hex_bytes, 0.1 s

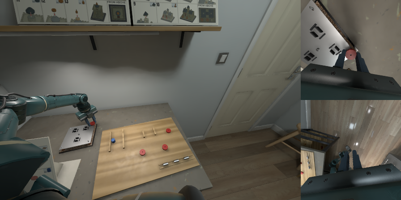R 526 309 -1, 1 100 0, 65 -1 -76, 12. L -415 543 488, -1 100 0, 58 0 82, 31. Base. Camera 589, 0 58 82, 100 0 0

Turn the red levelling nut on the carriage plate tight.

800800800800800800E408008008007FF801A94CAD800800800
